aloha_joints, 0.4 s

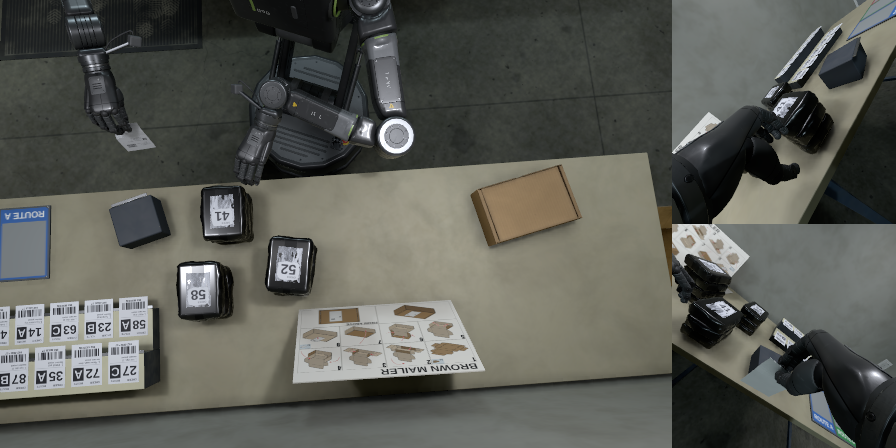R joints 75 78 -57 123 74 -47 24, 484 -260 221, 36 18 -91, 81 41 41, 0, tips 16 41 123, 22 52 125, 4 52 125, -13 48 122, -27 50 109. L joints 78 31 -81 128 22 -92 77, 469 43 120, 37 1 -93, -91 19 -37, 50, tips 15 -14 125, 21 -79 126, 4 -79 125, -12 -79 122, -28 -81 110. Torso joints 268. Base. Camera 717 368 1339, -15 -5 -99, -31 95 0
[1.370, 0.547, -1.421, 2.233, 0.376, -1.614, 1.335, 0.52, 0.015, -0.014, 0.125, 0.021, -0.079, 0.126, 0.004, -0.079, 0.125, -0.012, -0.079, 0.122, -0.028, -0.081, 0.110, 1.315, 1.362, -0.998, 2.145, 1.284, -0.819, 0.412, 0.00, 0.016, 0.041, 0.123, 0.022, 0.052, 0.125, 0.004, 0.052, 0.125, -0.013, 0.048, 0.122, -0.027, 0.050, 0.109, 0.268, 0.000, 0.000, 0.000]

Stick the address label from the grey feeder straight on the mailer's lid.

[1.370, 0.546, -1.421, 2.233, 0.376, -1.615, 1.335, 0.52, 0.015, -0.015, 0.125, 0.021, -0.080, 0.125, 0.004, -0.080, 0.125, -0.012, -0.080, 0.122, -0.028, -0.082, 0.110, 1.452, 1.273, -0.970, 2.204, 1.343, -1.261, 0.600, 0.00, 0.016, 0.049, 0.121, 0.020, 0.047, 0.123, 0.004, 0.050, 0.124, -0.013, 0.047, 0.122, -0.027, 0.050, 0.109, 0.268, 0.000, 0.000, 0.000]
